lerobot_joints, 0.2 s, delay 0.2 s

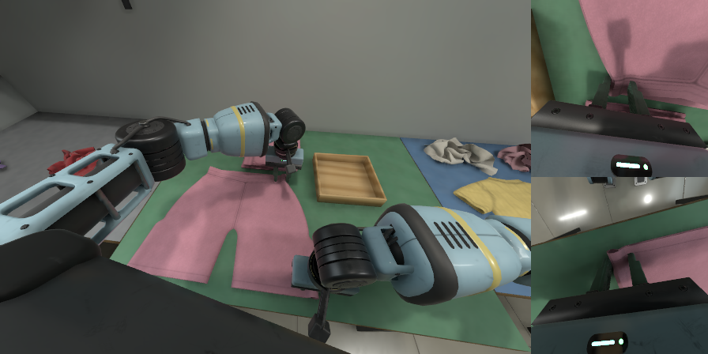R joints 112 23 -101 130 74 -85 99, 317 -55 14, 0 0 -100, -16 99 0, 30. L joints 112 14 -90 65 82 -84 60, 614 88 15, 0 1 -100, -16 99 1, 31. Torso joints 344. Base. Head 17 49. Camera 209 23 482, 63 19 -75, 29 -96 0
{"right_j1.pos": 112.1, "right_j2.pos": 22.7, "right_j3.pos": -100.7, "right_j4.pos": 129.6, "right_j5.pos": 74.5, "right_j6.pos": -84.7, "right_j7.pos": 99.2, "right_grip.pos": 27, "left_j1.pos": 111.7, "left_j2.pos": 14.3, "left_j3.pos": -90.1, "left_j4.pos": 65.1, "left_j5.pos": 82.2, "left_j6.pos": -84.2, "left_j7.pos": 60.4, "left_grip.pos": 28, "t1.pos": 344.3, "forward.pos": 0.0, "left.pos": 0.0, "turn_left.pos": 0.0, "pan.pos": 17.1, "tilt.pos": 48.7}

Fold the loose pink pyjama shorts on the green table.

{"right_j1.pos": 111.7, "right_j2.pos": 21.4, "right_j3.pos": -100.8, "right_j4.pos": 128.7, "right_j5.pos": 74.5, "right_j6.pos": -85.0, "right_j7.pos": 99.5, "right_grip.pos": 19, "left_j1.pos": 111.6, "left_j2.pos": 15.3, "left_j3.pos": -90.0, "left_j4.pos": 66.1, "left_j5.pos": 82.0, "left_j6.pos": -84.2, "left_j7.pos": 60.4, "left_grip.pos": 19, "t1.pos": 344.1, "forward.pos": 0.0, "left.pos": 0.1, "turn_left.pos": 0.0, "pan.pos": 17.0, "tilt.pos": 48.6}
